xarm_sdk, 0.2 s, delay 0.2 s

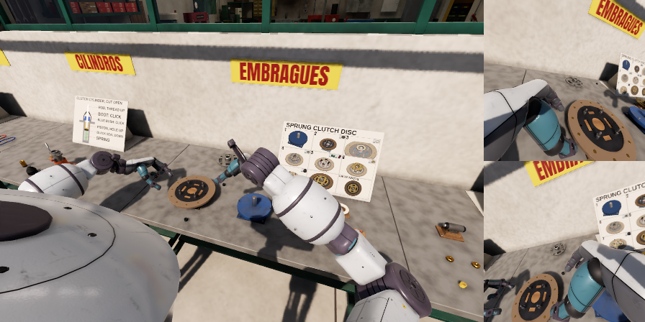R 732 43 194, 8 74 -67, 96 -25 -16, 54, tips 22 5 153, 22 105 154, 9 54 93. L 781 362 72, -7 -74 -67, -100 9 0, 48, tips 22 -10 153, 22 -103 154, 9 -54 92. Base. Camera 113 -175 704, 80 20 -57, 23 -97 -2
right.set_servo_cartesian([731.6, 42.8, 194.1, -166.9, -46.3, 65.7])
right.set_gripper_position(388)
right.move_thumb(21.7, 4.9, 153.1)
right.move_index(21.9, 105.0, 154.3)
right.move_middle(8.7, 54.2, 92.8)
left.set_servo_cartesian([781.1, 361.7, 71.9, -179.8, -48.0, -95.3])
left.set_gripper_position(341)
left.move_thumb(21.8, -10.1, 153.5)
left.move_index(21.6, -102.8, 154.5)
left.move_middle(8.9, -53.8, 92.5)
base.move(0.0, 0.0, 0.0)

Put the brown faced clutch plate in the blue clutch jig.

right.set_servo_cartesian([754.9, 69.4, 113.3, -177.3, -47.6, 80.8])
right.set_gripper_position(356)
right.move_thumb(21.7, 9.9, 153.1)
right.move_index(21.9, 105.7, 154.3)
right.move_middle(7.7, 54.2, 93.1)
left.set_servo_cartesian([781.1, 357.6, 61.9, -179.6, -47.9, -95.3])
left.set_gripper_position(358)
left.move_thumb(21.7, -9.3, 153.3)
left.move_index(21.5, -105.6, 154.3)
left.move_middle(8.9, -53.8, 93.1)
